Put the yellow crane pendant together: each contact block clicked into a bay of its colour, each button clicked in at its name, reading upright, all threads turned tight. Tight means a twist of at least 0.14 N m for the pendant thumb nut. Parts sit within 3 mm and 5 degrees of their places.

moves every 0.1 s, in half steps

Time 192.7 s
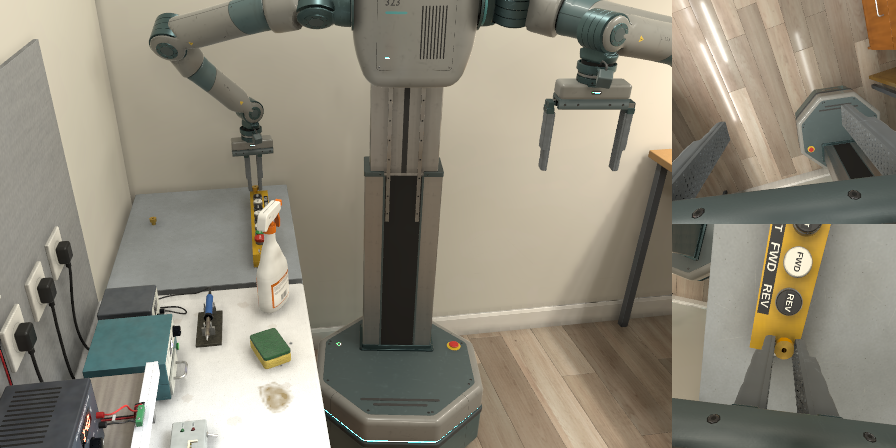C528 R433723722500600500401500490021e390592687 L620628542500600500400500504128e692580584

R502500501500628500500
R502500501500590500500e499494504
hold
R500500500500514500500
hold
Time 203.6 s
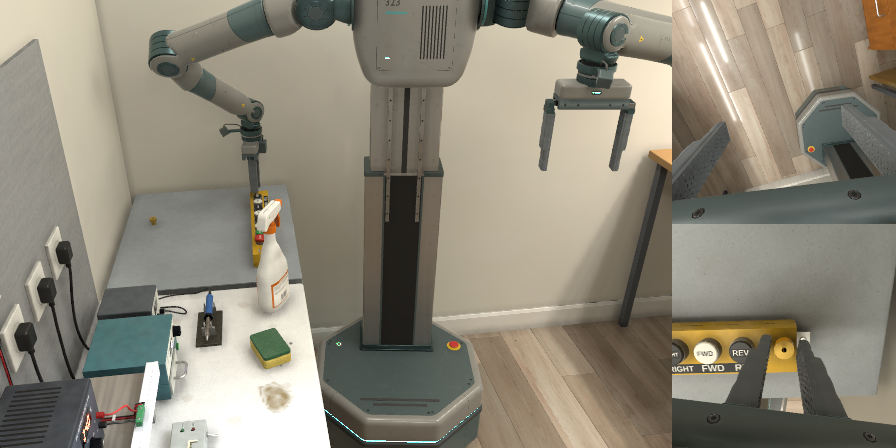C528 R434723722500600500501500600030e390600675 L620629542500600500400500504128e692580584

hold
R501498502500498500494
hold
R501498502500508500494
R501498502500546500500
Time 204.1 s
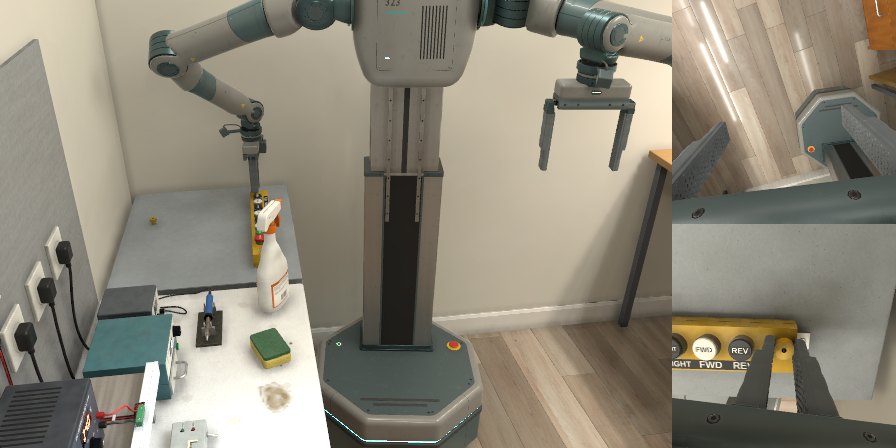C528 R434723722500600500500500600021e390601675 L620628542500600500400500504128e692580584

R501498502500590500500
R501498502500624500500
R501498502500636500500
R501498502500638500500
R501498502500638500500e498490507
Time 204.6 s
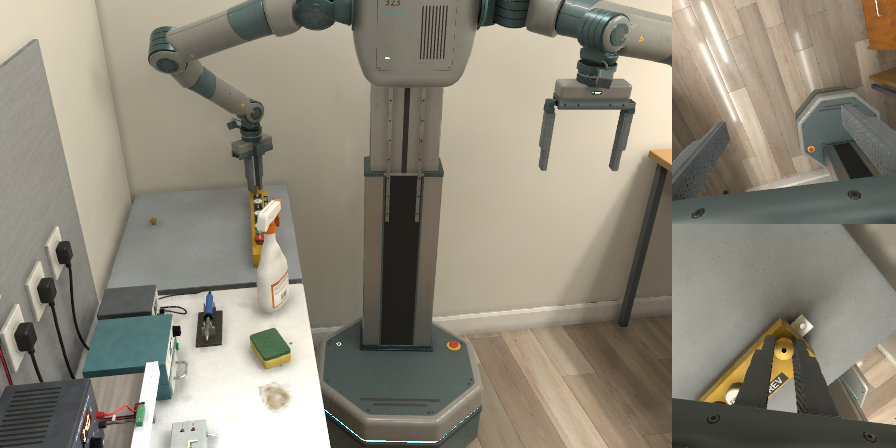C528 R433723722500600500572500569021e390599678 L620628542500600500400500504128e692580584

R501498502500638500500
R501498502500640500500
R501498504500640500500
R501498504500640500500
R501498504500638500500
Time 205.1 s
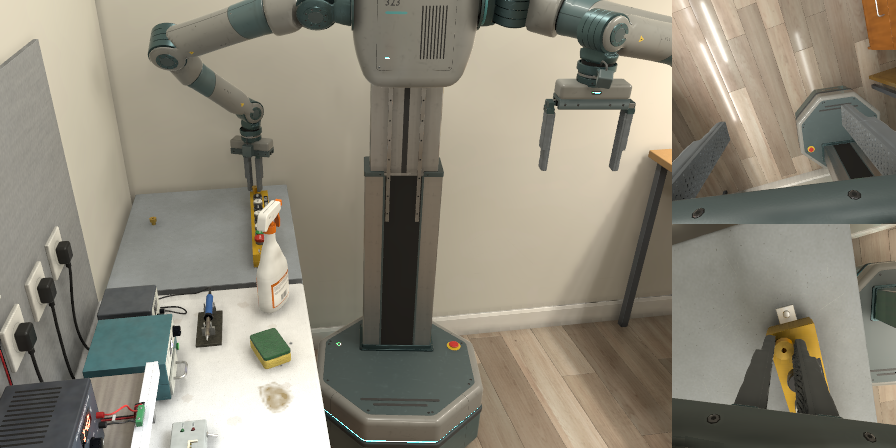C528 R433723721500600500593500463021e390597680 L620629542500600500400500504128e692580584

R503498503500638500500
R503498503500638500500e500494506
R503498503500638500500
R503498503500638500500
R502498501500640500500
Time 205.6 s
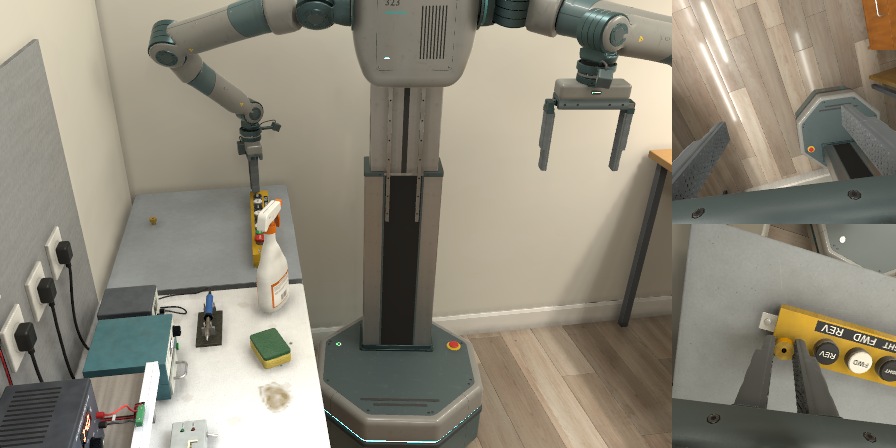C528 R433723722500600500516500401021e390595682 L620628542500600500400500504128e692580584

R502498501498640501500
R502498501500640500500
R502498501500640500500
R501498502500640500500
R501498502500638500500
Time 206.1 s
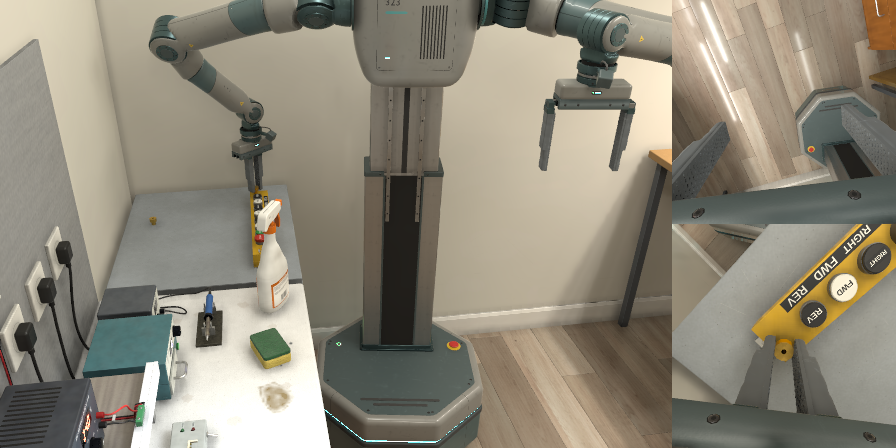C528 R434723721500600500423500436020e390593685 L620629542500600500400500504128e692580584

R501498504500638500500e500494508
R501498504500640500500
R502498501500632500500
R502498501500594500500
R502498501500550500500
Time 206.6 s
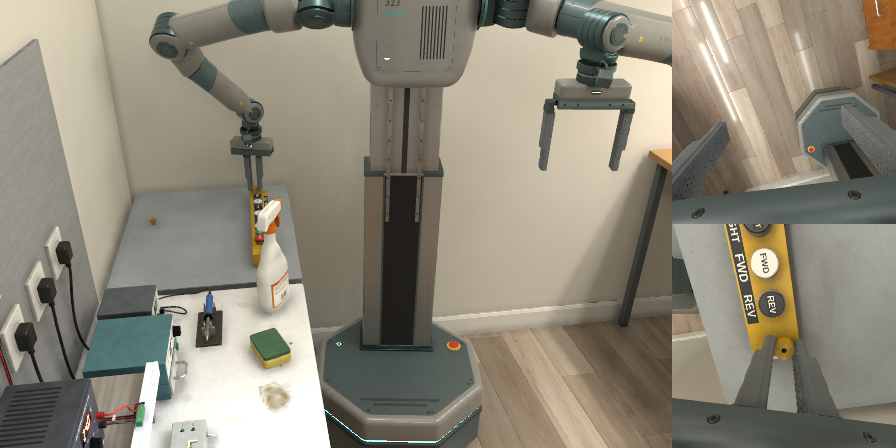C528 R433723722500600500402500520021e390592688 L620628542500600500400500504128e692580584

hold
hold
hold
R502500499500530500500
R502500499500554500500
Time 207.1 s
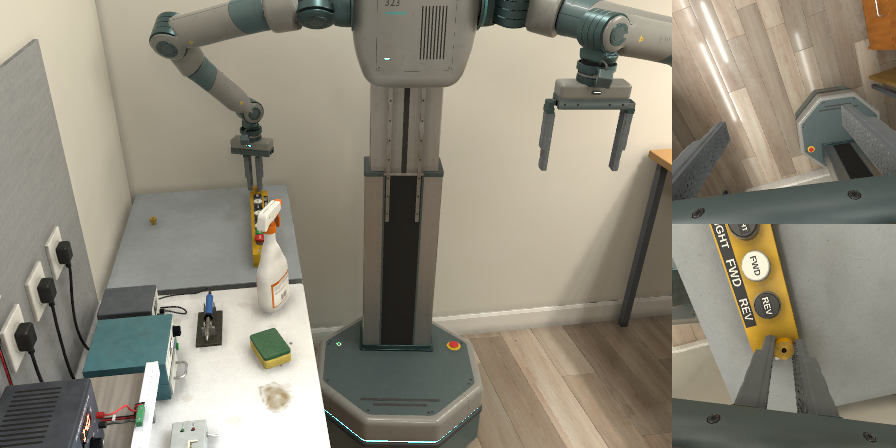C528 R433723722500600500405500531021e390591688 L620628542500600500400500504128e692580584

R502500501500552500500
hold
hold
hold
hold
R502498501500500500510
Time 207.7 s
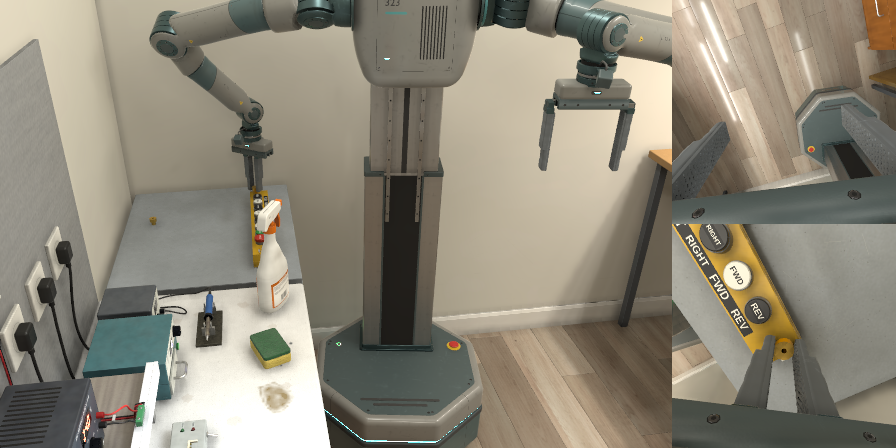C528 R433723722500600500412500548021e390591689 L620628542500600500400500504128e692580584

R502498501500500500508
hold
hold
R498488501
R500468500
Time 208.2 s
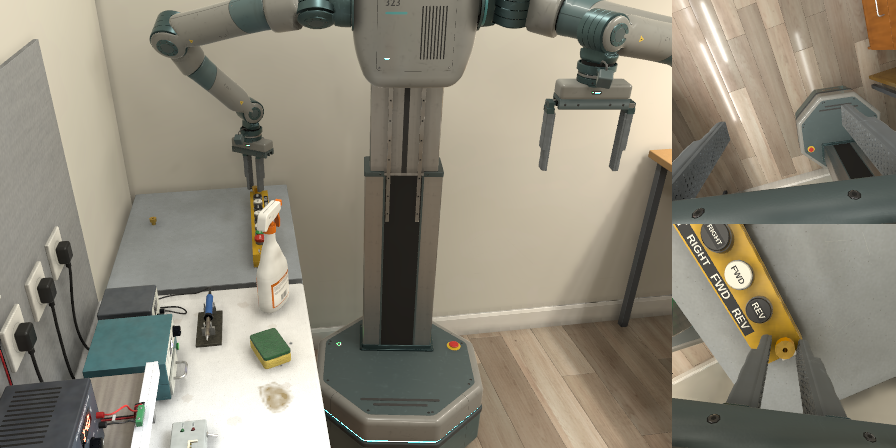C528 R434723722500600500412500548029e390591689 L620628542500600500400500504128e692580584

R491460498498492501500e484478467
R474470491498480501500e484482459
R446488479500458500521
R414500465500434500500
R389502456500414500500
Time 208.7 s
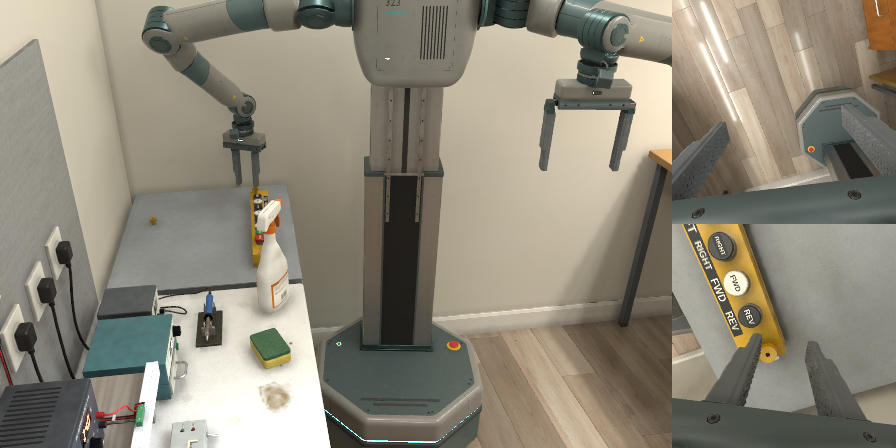C528 R426718718500600500404500528050e387586680 L621629542500600500400500504128e692580584

R374500448500402500500
R367498446500396500500
R366498444500394500500
R367498446500394500500
R367498446500394500500
